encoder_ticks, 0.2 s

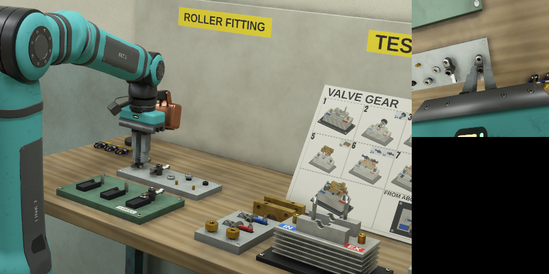R joints -29 -8 115 0 73 15, 501 250 44, 0 0 -100, -24 97 0, 15. Camera -470 -1083 551, 64 72 -26, 76 -65 6
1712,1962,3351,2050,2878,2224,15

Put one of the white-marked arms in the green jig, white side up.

1712,1961,3345,2049,2886,2224,0
